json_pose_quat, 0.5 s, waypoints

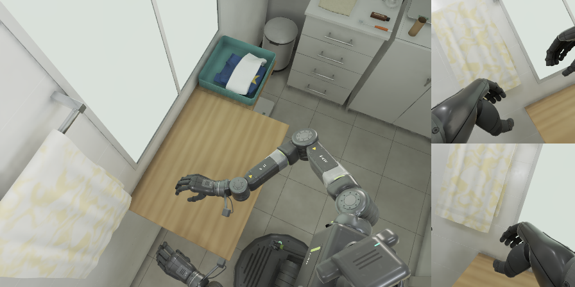R 541 -66 224, 54 45 -71, 80 -1 60, 42, tips 15 19 125, 21 76 125, 4 76 125, -13 77 122, -27 79 109. L 490 125 202, 65 -27 -71, -74 -3 -67, 49, tips 15 -15 124, 21 -79 125, 4 -79 126, -13 -80 122, -27 -81 109. Base. Camera 257 109 1405, 21 -33 -92, -89 -46 -4
{"right": {"position": [0.541, -0.066, 0.224], "rotation": [0.062, 0.605, 0.701, 0.373], "gripper": 0.042, "thumb": [0.015, 0.019, 0.125], "index": [0.021, 0.076, 0.125], "middle": [0.004, 0.076, 0.125], "ring": [-0.013, 0.077, 0.122], "little": [-0.027, 0.079, 0.109]}, "left": {"position": [0.490, 0.125, 0.202], "rotation": [0.162, -0.628, 0.678, -0.347], "gripper": 0.049, "thumb": [0.015, -0.015, 0.124], "index": [0.021, -0.079, 0.125], "middle": [0.004, -0.079, 0.126], "ring": [-0.013, -0.080, 0.122], "little": [-0.027, -0.081, 0.109]}, "base": [0.000, 0.000, 0.000]}

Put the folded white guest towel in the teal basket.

{"right": {"position": [0.612, -0.076, 0.261], "rotation": [-0.086, 0.611, 0.668, 0.416], "gripper": 0.039, "thumb": [0.015, 0.019, 0.124], "index": [0.021, 0.073, 0.125], "middle": [0.004, 0.074, 0.125], "ring": [-0.013, 0.074, 0.122], "little": [-0.027, 0.076, 0.109]}, "left": {"position": [0.491, 0.125, 0.202], "ring": [-0.013, -0.079, 0.122], "little": [-0.028, -0.081, 0.109]}}
